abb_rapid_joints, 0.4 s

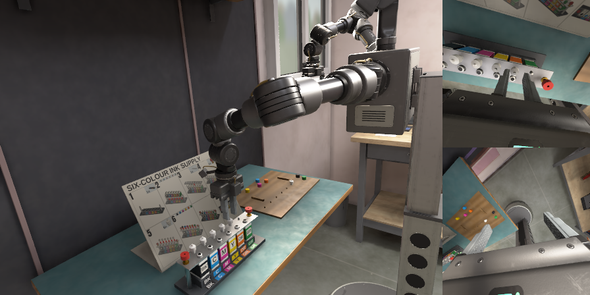R joints 144 38 -125 125 -68 34 -164, 420 -279 431, 0 -1 -100, -42 -91 1, 110. L joints 99 80 -120 99 -69 -2 105, 378 584 143, 0 0 -100, -7 -100 0, 28. Torso joints 909. Base. Camera -133 1209 606, 61 -74 -28, -78 -61 -10
T_ROB_R: MoveAbsJ [144.2,37.7,-125.4,125.1,-68.0,34.2,-164.3], vmax, fine, tool0;
T_ROB_R: g_MoveTo 110.0;
T_ROB_L: MoveAbsJ [98.8,80.0,-119.5,99.3,-69.1,-1.8,104.5], vmax, fine, tool0;
T_ROB_L: g_MoveTo 28.1;
Set_torso [908.6];
Set_base [0.0,0.0,0.0];

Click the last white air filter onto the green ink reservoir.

T_ROB_R: MoveAbsJ [143.8,37.7,-125.5,125.2,-67.8,33.8,-164.2], vmax, fine, tool0;
T_ROB_L: MoveAbsJ [99.9,75.9,-117.8,111.6,-72.1,-4.4,115.8], vmax, fine, tool0;
T_ROB_L: g_MoveTo 31.1;
Set_torso [911.2];
